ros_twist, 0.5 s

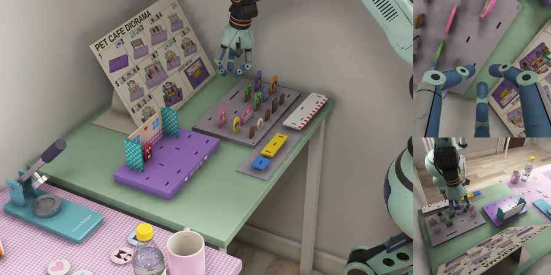R 531 -218 132, 19 -2 -98, 97 -16 19, 23, tips 0 -20 147, 17 10 147, -17 10 147. Base. Camera 16 1254 981, 31 -76 -57, -93 -35 -4

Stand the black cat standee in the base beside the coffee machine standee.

twist: {linear: {x: -0.065, y: -0.205, z: -0.044}, angular: {x: -0.01, y: 0.06, z: -0.01}}
gripper: {position: 0.023}
thumb: {thumb_x: 0.000, thumb_y: 0.000, thumb_z: 0.000}
index: {index_x: 0.000, index_y: 0.000, index_z: 0.000}
middle: {middle_x: 0.000, middle_y: 0.000, middle_z: 0.000}
cmd_vel: {linear: {x: 0.000, y: 0.000}, angular: {z: 0.000}}
